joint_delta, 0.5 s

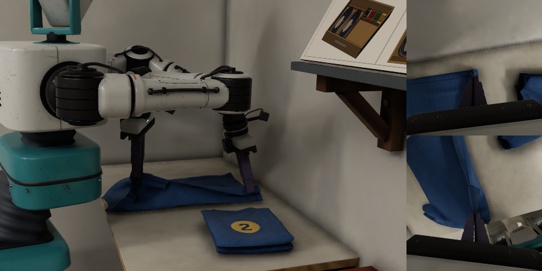R joints 89 8 -90 118 -98 80 155, 291 76 104, 5 20 -98, -69 -70 -18, 4. L joints 96 -1 -115 61 96 -61 49, 592 -25 42, 25 -6 -97, -24 -97 0, 3. Torso joints 338. Base. Camera -223 -1137 489, 50 84 -21, 86 -51 2

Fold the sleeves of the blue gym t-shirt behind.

R474459470448466480493498 L495510498504495506496497
